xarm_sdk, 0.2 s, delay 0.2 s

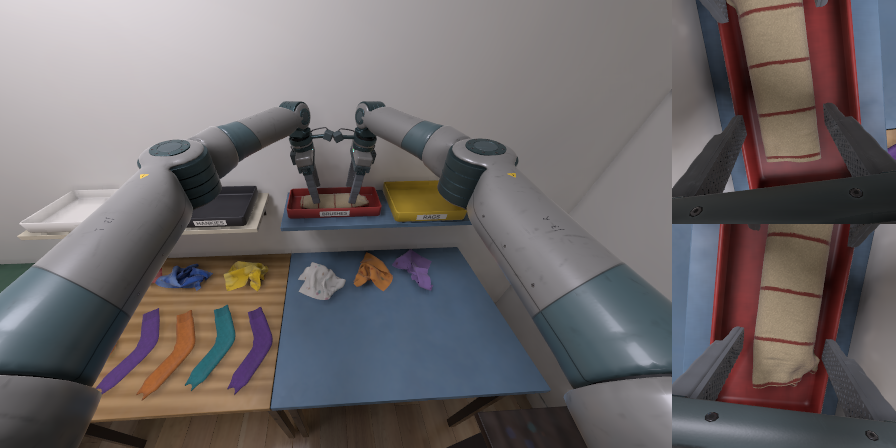R 833 -54 408, 9 16 -98, 99 5 10, 86. L 831 68 409, 10 -17 -98, -99 -5 -9, 86. Base. Head 0 39. Camera 145 0 824, 77 0 -63, 0 -100 0
right.set_servo_cartesian([833.1, -54.2, 407.9, 174.2, -9.1, 94.0])
right.set_gripper_position(574)
left.set_servo_cartesian([830.5, 68.4, 409.3, -174.7, -10.1, -88.1])
left.set_gripper_position(569)
base.move(0.0, 0.0, 0.0)
head.move(-0.1, 39.1)

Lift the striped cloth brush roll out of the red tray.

right.set_servo_cartesian([833.2, -54.8, 400.9, 174.2, -9.1, 94.1])
left.set_servo_cartesian([829.6, 68.1, 402.1, -174.7, -10.1, -88.1])
base.move(0.0, 0.2, 0.0)
head.move(-0.2, 39.1)
